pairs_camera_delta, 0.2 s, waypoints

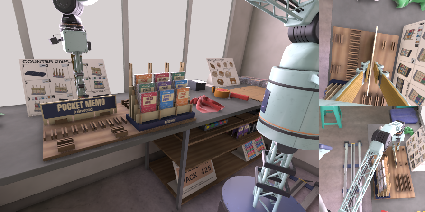R -355 -75 746, -3 94 34, -54 -31 78, 16. Base. Camera 354, 4 -94 -34

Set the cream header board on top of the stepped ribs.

position x=+0 y=+0 z=+0 rotation rx=+0.1 ry=-0.2 rz=+0.6 | base forward=+0 left=+0 turn_left=+0.0
